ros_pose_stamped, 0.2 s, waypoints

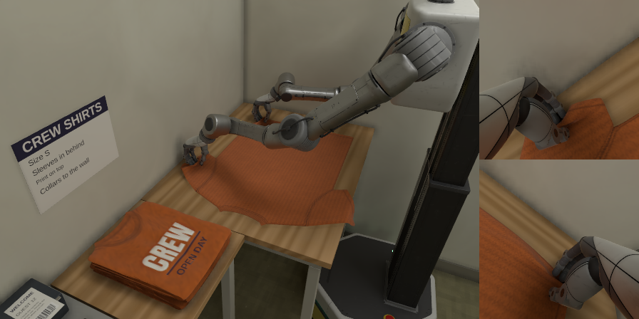R 663 -294 17, 0 0 -100, 100 -6 0, 19, tips 16 33 134, 25 69 135, 7 67 135, -11 64 132. L 789 147 17, 0 0 -100, -100 6 0, 16, tips 16 -33 134, 25 -65 135, 6 -64 135, -11 -64 131. Base. Camera 172 1205 854, 31 -76 -56, -93 -37 0
right_pose: {position: {x: 0.6632, y: -0.2945, z: 0.0167}, orientation: {x: -0.727, y: -0.686, z: -0.001, w: 0.001}}
right_gripper: {position: 0.0187}
right_thumb: {thumb_x: 0.0157, thumb_y: 0.0329, thumb_z: 0.1337}
right_index: {index_x: 0.0247, index_y: 0.0687, index_z: 0.1351}
right_middle: {middle_x: 0.0068, middle_y: 0.0668, middle_z: 0.1349}
right_ring: {ring_x: -0.0111, ring_y: 0.0640, ring_z: 0.1315}
left_pose: {position: {x: 0.7886, y: 0.1467, z: 0.0172}, orientation: {x: -0.685, y: 0.729, z: -0.001, w: 0.001}}
left_gripper: {position: 0.0155}
left_thumb: {thumb_x: 0.0157, thumb_y: -0.0328, thumb_z: 0.1340}
left_index: {index_x: 0.0246, index_y: -0.0652, index_z: 0.1354}
left_middle: {middle_x: 0.0064, middle_y: -0.0639, middle_z: 0.1353}
left_ring: {ring_x: -0.0110, ring_y: -0.0638, ring_z: 0.1314}
base: {forward: 0.0000, left: 0.0000, turn_left: 0.000}

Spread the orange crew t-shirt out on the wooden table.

right_pose: {position: {x: 0.6591, y: -0.2939, z: 0.0135}, orientation: {x: -0.728, y: -0.686, z: -0.001, w: 0.001}}
right_gripper: {position: 0.0136}
right_thumb: {thumb_x: 0.0157, thumb_y: 0.0349, thumb_z: 0.1337}
right_index: {index_x: 0.0247, index_y: 0.0647, index_z: 0.1351}
right_middle: {middle_x: 0.0068, middle_y: 0.0628, middle_z: 0.1349}
right_ring: {ring_x: -0.0111, ring_y: 0.0589, ring_z: 0.1315}
left_pose: {position: {x: 0.7848, y: 0.1483, z: 0.0139}, orientation: {x: -0.685, y: 0.728, z: 0.002, w: -0.001}}
left_gripper: {position: 0.0075}
left_thumb: {thumb_x: 0.0167, thumb_y: -0.0368, thumb_z: 0.1340}
left_index: {index_x: 0.0246, index_y: -0.0602, index_z: 0.1354}
left_middle: {middle_x: 0.0063, middle_y: -0.0589, middle_z: 0.1353}
left_ring: {ring_x: -0.0110, ring_y: -0.0588, ring_z: 0.1314}
